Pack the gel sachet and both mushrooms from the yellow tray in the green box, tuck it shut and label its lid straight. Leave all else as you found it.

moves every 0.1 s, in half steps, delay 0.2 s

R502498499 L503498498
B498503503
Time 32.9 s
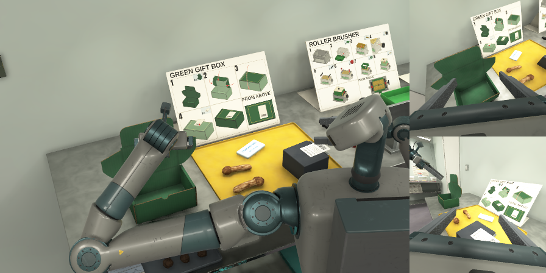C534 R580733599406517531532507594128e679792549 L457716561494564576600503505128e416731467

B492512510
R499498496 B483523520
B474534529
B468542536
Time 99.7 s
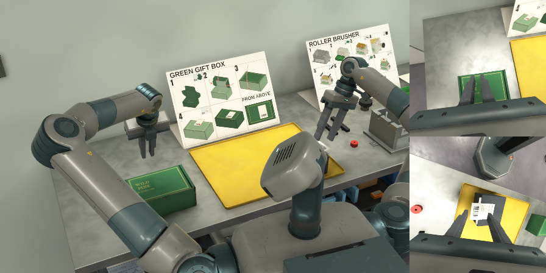C534 R589750611467593482419462455058e654712554 L439735577487594532593500537016e407656481

hold
R498496497 L498500497
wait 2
R495502496 L498498497
R493510493
R489522491
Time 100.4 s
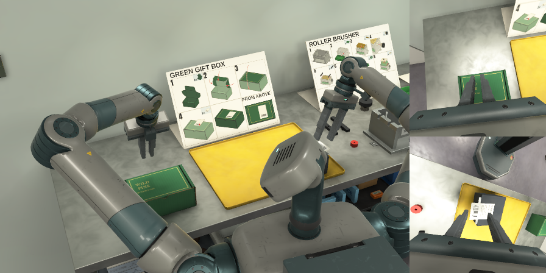C534 R588750611467593482419462455058e654712554 L439735577487594532593500537016e407656481

R486530490
R485534489
R485532489
R488524489
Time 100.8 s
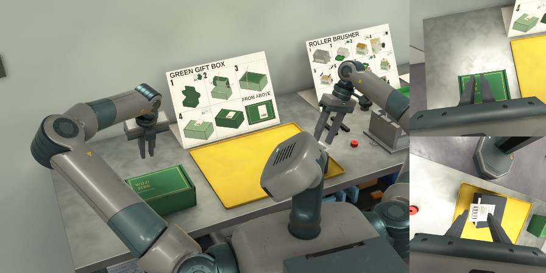C534 R586756610467593482419462455058e654714554 L439735577487594532593500537016e407656481

R490514492500498500500
R492500496
R495490496
R495480496
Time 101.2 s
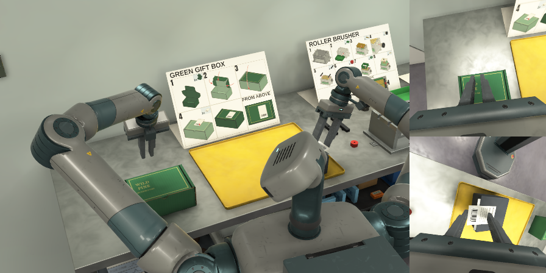C534 R584758609467593481419462455058e654716554 L439735577487594532593500537016e407656481

R495472496
R495470496
R497472495
R497480495
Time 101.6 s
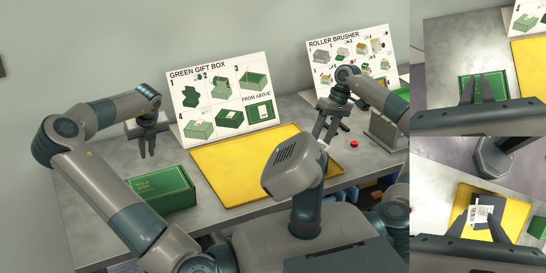C534 R584755609467593481419462454058e654715554 L439735577487594532593500537016e407656481

R497484495
hold
hold
hold
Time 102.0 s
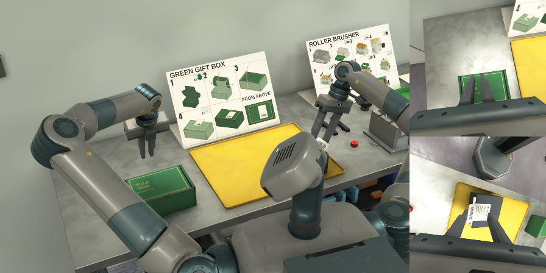C534 R583752608467593481419462455058e653713554 L439735577487594532593500537016e407656481

R499498498500500500489
hold
hold
R501498497
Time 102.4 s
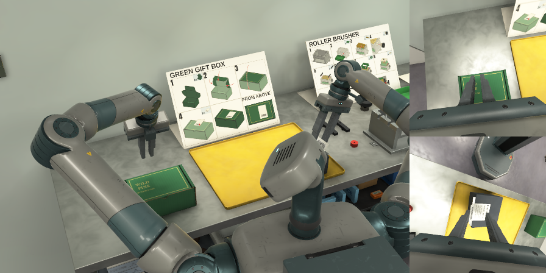C534 R583752608467593481419462455047e653713554 L439735577487594532593500537016e407656481

R501498497500500500488
hold
hold
hold
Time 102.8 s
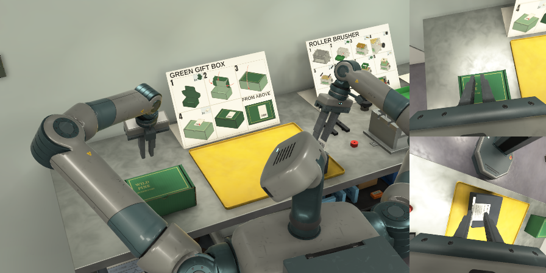C534 R583752608467593481419462455035e653713554 L439735577487594532593500537016e407656481

R498498497500500500486
hold
hold
R501496497
R501496497502500499479
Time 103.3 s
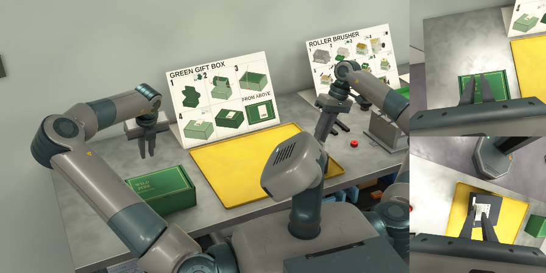C534 R583752608467592481419462455021e653713554 L439735577487594532593500537016e407656481

hold
hold
hold
hold
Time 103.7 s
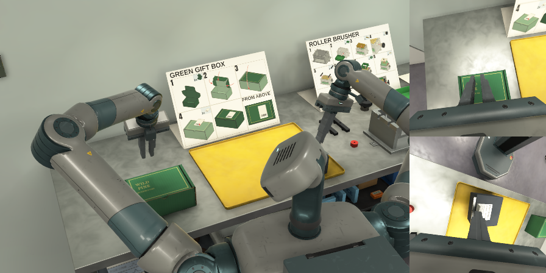C534 R584752608468593482419463454000e653713554 L439735577487594532593500537016e407656481

hold
hold
hold
R496494498
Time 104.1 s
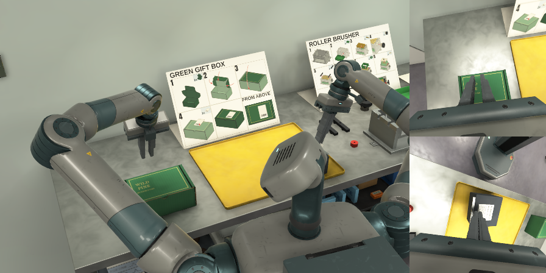C534 R583752608468593481419463454000e653713554 L439735576487594532593500537016e407656481

R491486494
R486474490
R481464487
R477456484
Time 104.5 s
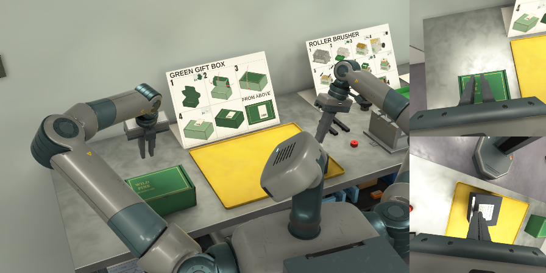C534 R582750608468593482419463454000e653713555 L439735577487594532593500537016e407656481

R476448483
R478438486
R483426490498502501500
R486416490498504501500
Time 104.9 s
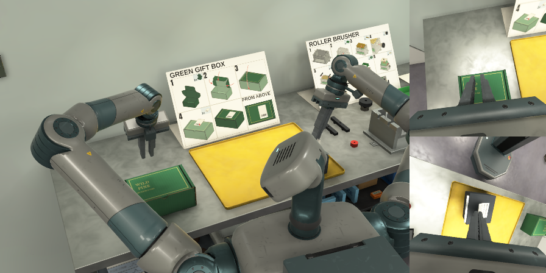C534 R579744606468593482419463454000e651709556 L439735577487594532593500537016e407656481

R480408489498510504500
R463410482498520504500e482456503
R442418477497530507500
R417436465498538508500
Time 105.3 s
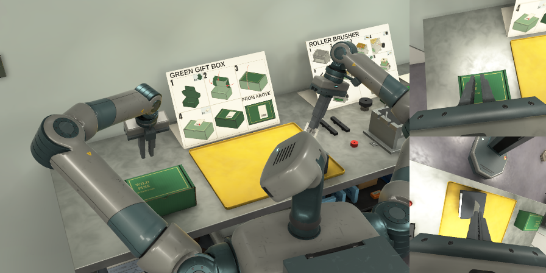C534 R576730605466592482418461458000e648703557 L439735577487594532593500537016e407656481

R398452459498544508500
R384470452500546510500
R377480449501546512500
R373488447504546512500e480488509
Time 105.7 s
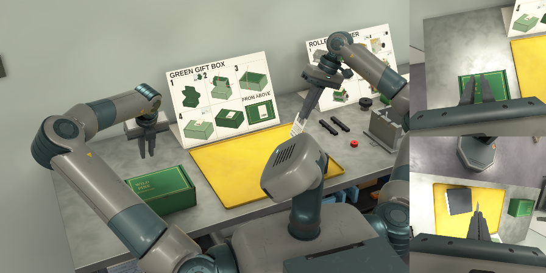C534 R562720599459591490412458477000e646698557 L439735577487594532593500537016e407656481

R375492446504546512500
R374494444506546513500
R375496446506544513500
R377498446507544514500
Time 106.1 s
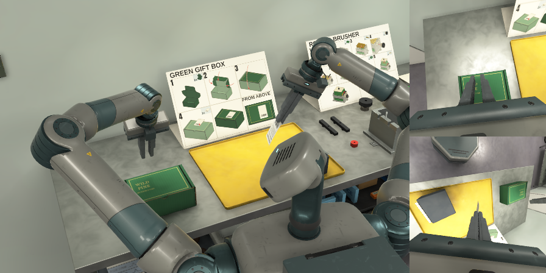C534 R539718590452588506412452503000e642696558 L439735576487594532593500537016e407656481

R380500450509544516500
R384502449509544516500e428468519
R386502452511544516500
R389504453511544516500
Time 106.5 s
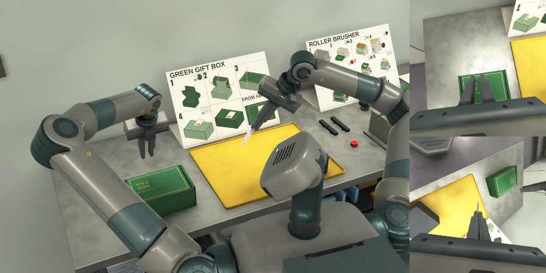C534 R521718583450584521418446520000e631691562 L439735577487594532593500537016e407656481

R390508454513544518500
R393510458514542520500
R394514459515542521500
R394518464515540521500
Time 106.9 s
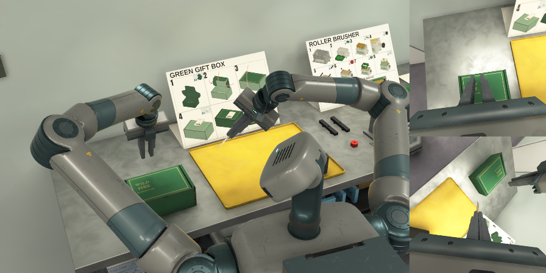C534 R502719575450577539431437536000e614685565 L439735576487594532593500537016e407656481

R396522465515540521500
R398528469518540522500
R397532471519540523500
R397538474520538525500
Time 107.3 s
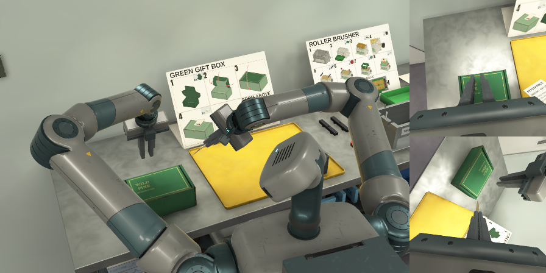C534 R484723570453568557448427544000e589684565 L438735576487594532593500537016e407656481

R398542476520536525500
R403548480522534524500e344520455
R410548482520530522500e356506444
R428540487517524517500e386490445
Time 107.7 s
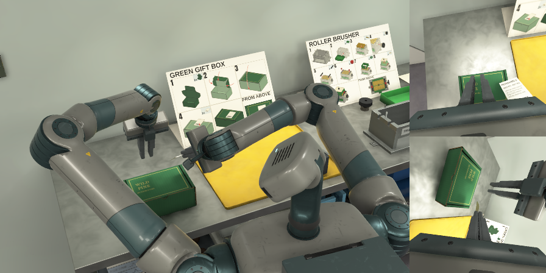C534 R466730566460554574469416545000e561688560 L438735576487594532593500537016e407656481

R450528491512518514500e415484452
R475514495e451486468
R492506498503504505500
R500500500
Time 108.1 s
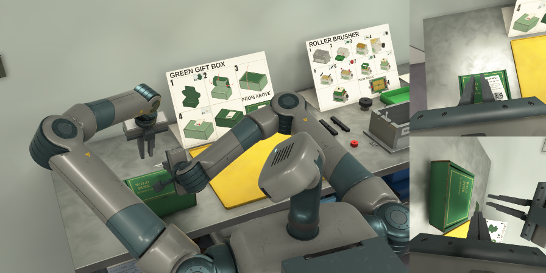C534 R454737564466543584483410540000e544685552 L438735576487594532593500537016e407656481

hold
hold
hold
hold
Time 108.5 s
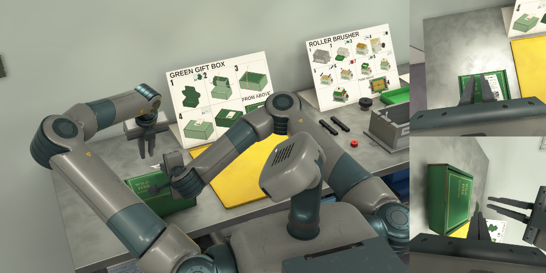C534 R453737564466542584485409539000e544685551 L438735577487594532593500537016e407656481

hold
R506498498
hold
hold
hold
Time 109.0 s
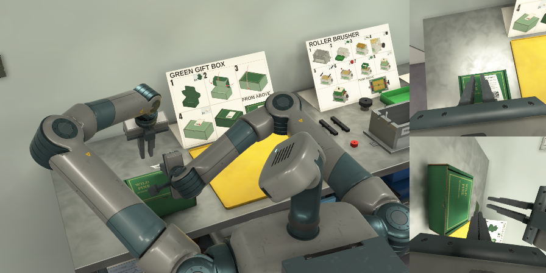C534 R453737564466542584485409539000e544685552 L438735576487594532593500537016e407656481

hold
R503504498 L504500499
R503512498 L507504500
R504526495 L515514504
R503536493 L523526508
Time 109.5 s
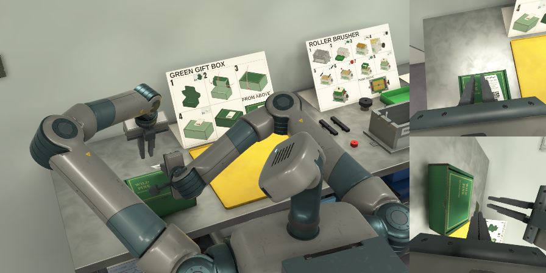C534 R453739564466542584485409539000e544686552 L439735577487594532593500537016e407656482

R504544488 L532542512
R505546487 L536552514
R505540487 L534560510e511526541
R508534487 L527560508e502534538
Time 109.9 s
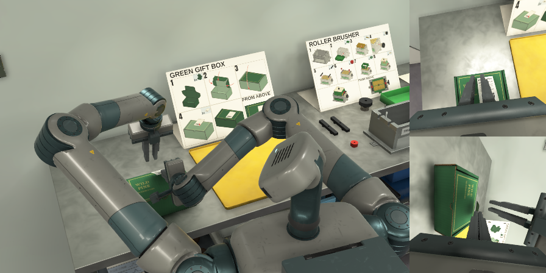C534 R453745562466542584485409539000e542690552 L443741578487594532593500537016e409657486

R506530488 L517558503e494538531
R505524489 L508552502e494532523
R504516492 L504542499e495526518
L503534498e496522512
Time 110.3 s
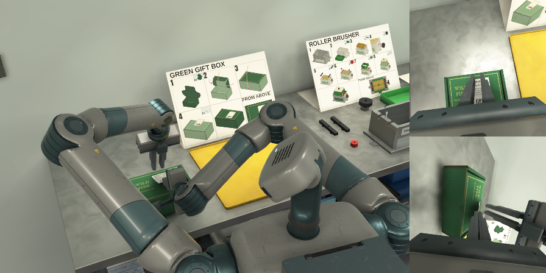C534 R454751561466542584485409539000e540693552 L446752580487594532593500537016e410661491

L503522498
R503500498 L503514498
hold
hold
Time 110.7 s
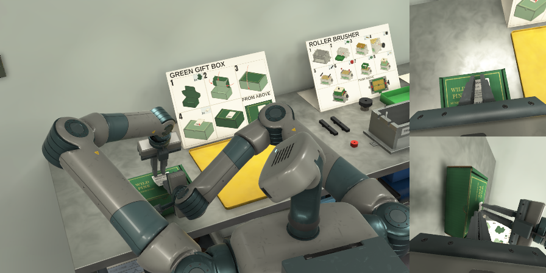C534 R454752560466542584485409539000e540694552 L446756580487594532593500537016e409664492

R502498496500500500512
hold
hold
hold
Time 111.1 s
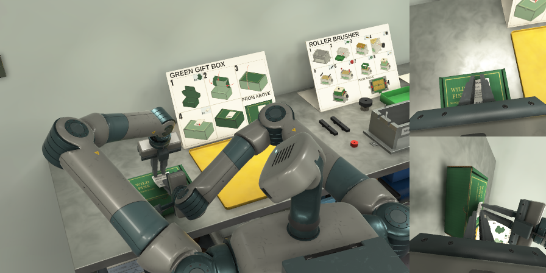C534 R454752560466542584485409539012e540694552 L446756580487594532593500537016e409664492

hold
R505498494
R508498487
R512500472e486484488
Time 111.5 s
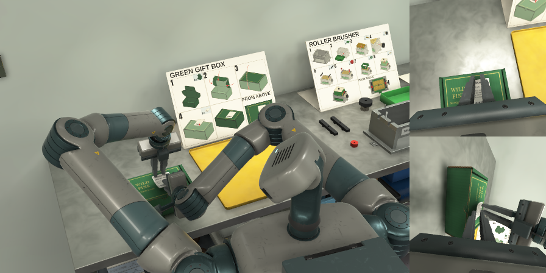C534 R455752559466542584485409539012e540694552 L446756580487594532593500537016e409664492

R516502460e481468479
R516512453e474476477
R515522451
R509532460
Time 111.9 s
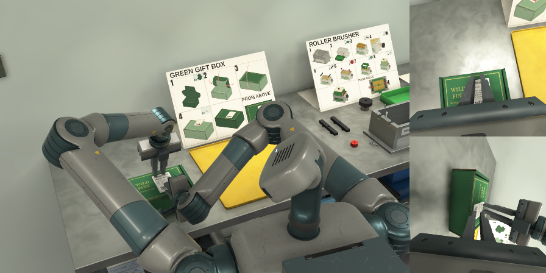C534 R456753554466542584485409539012e537691549 L446756580487594532593500537016e409664492

R505534472
R499530488
R496522501
R495512511
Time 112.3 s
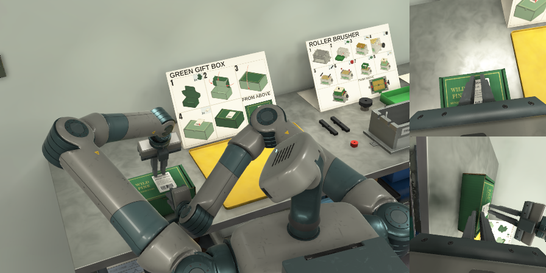C534 R457758549466542584484409539012e533694547 L446756580487594532593500537016e409664492

R497504509
R499500506
hold
hold
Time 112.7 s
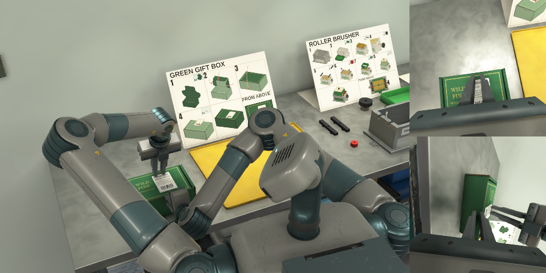C534 R456760550466542584485409539012e533695547 L446756580487594532593500537016e409664492

hold
L502506496
L504506492
L507506483
L513506469
L518506459
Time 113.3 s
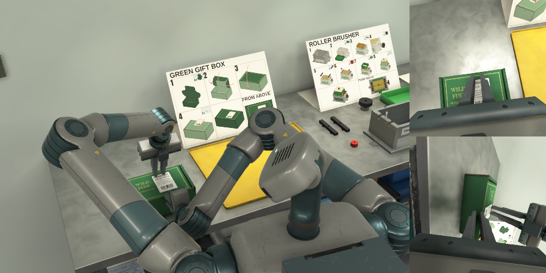C534 R456760550466542584485409539012e533695547 L446756579487594533593500537016e409663492

L519506453
L521506449
L521506449
L521506449
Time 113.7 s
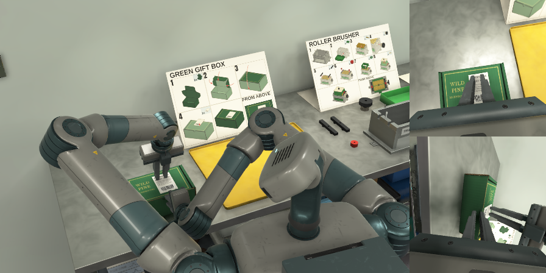C534 R456760550466542584485409539012e533695547 L449756572487593534593500537016e408661489

L519504450
L521504449
L520506452
R501500502 L518506459
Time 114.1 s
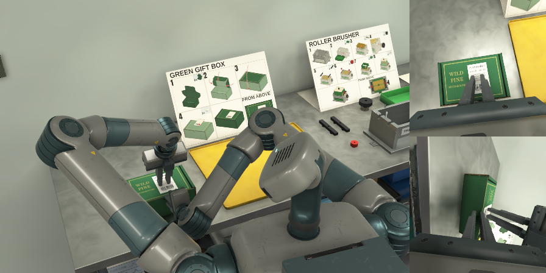C534 R456760550466542584485409539012e533695547 L452756566487593533593500537016e408659486

L513504466
L510504476
hold
hold
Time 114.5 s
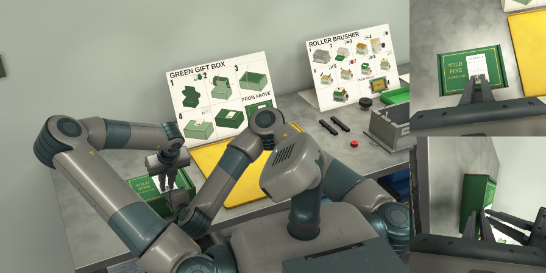C534 R456760550466542584485409539012e533695547 L454757560487593533593500537016e408658484

hold
hold
R504496495 L501492497e493510500
R508492487 L501482497e488514496
R514480471 L499460498e482514488
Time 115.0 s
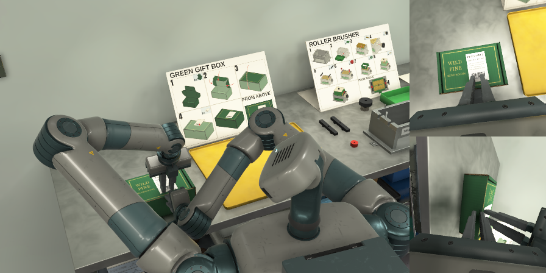C534 R456760550466542584485409539012e533695547 L454757559487594532593500537016e407658484

R520466455e489462481 L497438495e482502478
R525446438e486436469 L483420490e483490461
R529430429e484410455 L470408484500500500540e481482448
R530426431e487398446 L456404479500500500540e475484437
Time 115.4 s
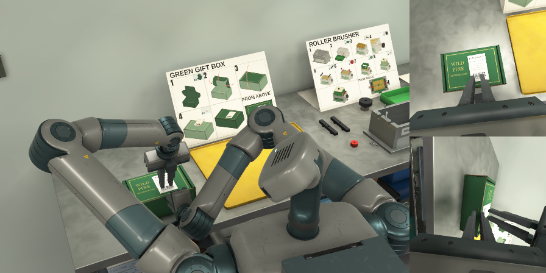C534 R459755544466542584485409539012e532690545 L453749559487594532593500537016e405658481

R527432440500500500540e491404448 L450408477500500500540e474488435
R519452457500500500540e496428459 L456424479500500500511e478492447
R512470475500500500530e498454472 L468444486e485496464
R508486490e499476484 L483468493
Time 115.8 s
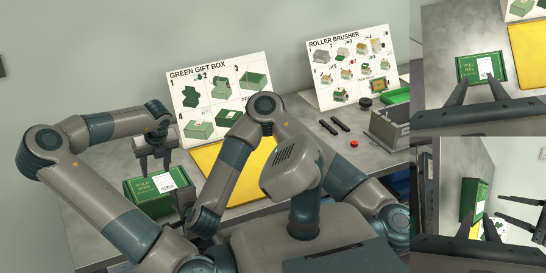C534 R463744534465542584484409539052e530674536 L445733555488594532593499537060e400655469

hold
hold
hold
hold
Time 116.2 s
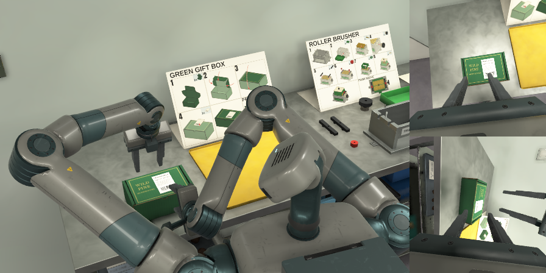C534 R463743533466542584484409539059e530671534 L443730555488594532593499537060e399655467

hold
hold
L504498499
L506498498
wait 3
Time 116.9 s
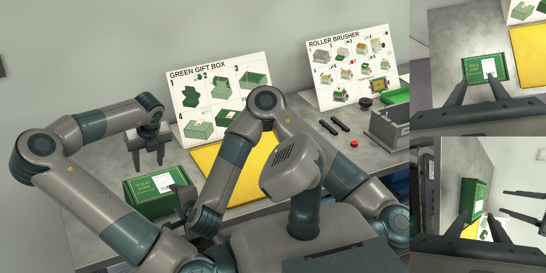C534 R463743533466542584484409539059e530671534 L443730555488594532593500537060e400655467

hold
hold
hold
hold
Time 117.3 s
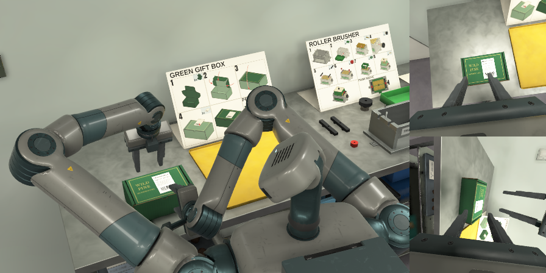C534 R463743533466542584484409539059e530671534 L443730555488594532593500537060e400655467

hold
hold
hold
hold
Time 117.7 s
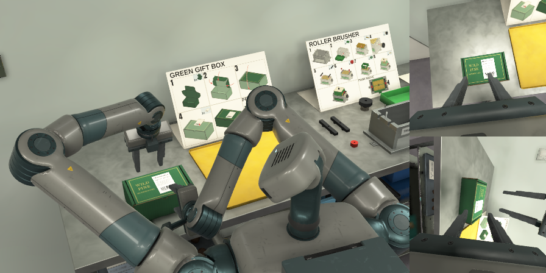C534 R463743533466542584484409539059e530671534 L443730555488594532593500537060e400655467

done
